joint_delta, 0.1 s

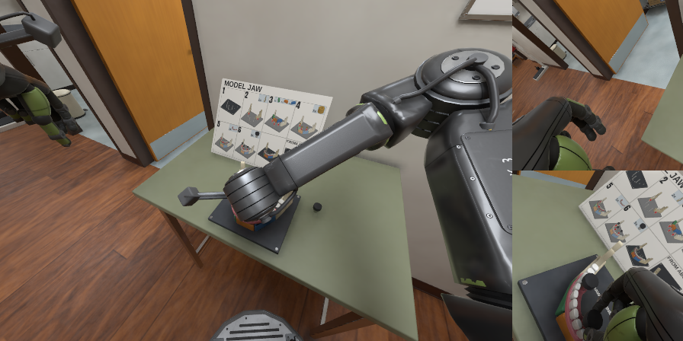R joints 113 12 -108 126 -113 82 -62, 372 12 954, 1 0 -100, 100 0 1, 8, tips 15 31 123, 15 64 125, 7 44 68, -10 40 60, -21 39 54. L joints 131 70 -96 112 79 -102 65, 433 370 1156, 1 1 -100, -86 -50 -2, 40, tips 15 -19 125, 24 -74 126, 6 -74 125, -10 -40 66, -22 -39 59. Torso joints 382. Base. Head -3 44. Camera 103 -2 1354, 72 -3 -70, -5 -100 0

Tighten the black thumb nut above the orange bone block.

R500493501493507508510492t506540478i508460477m500500497r500501497l500501498 L500500500500500500499500t500500500i500500500m500499501r500500500l500500500 B500500500
